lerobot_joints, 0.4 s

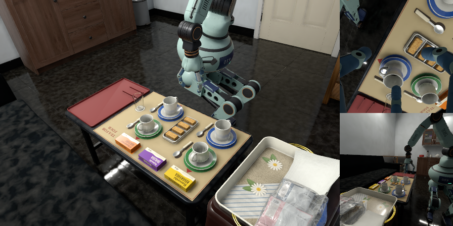R joints 73 29 116 25 38 -5, 121 -404 625, 0 8 -100, 2 -100 -8, 84, tips 0 -50 147, 43 25 146, -43 25 147. Torso joints 23. Base. Camera 741 -1175 1240, -57 55 -62, 74 67 -8
{"j1.pos": 73.1, "j2.pos": 29.4, "j3.pos": 116.2, "j4.pos": 24.7, "j5.pos": 37.5, "j6.pos": -4.8, "grip.pos": 59, "thumb_x.pos": 0.0, "thumb_y.pos": -50.1, "thumb_z.pos": 146.9, "index_x.pos": 43.2, "index_y.pos": 25.2, "index_z.pos": 146.3, "middle_x.pos": -43.1, "middle_y.pos": 24.8, "middle_z.pos": 146.7, "t1.pos": 23.3, "forward.pos": 0.0, "left.pos": 0.0, "turn_left.pos": 0.0}

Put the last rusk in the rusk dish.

{"done": true}
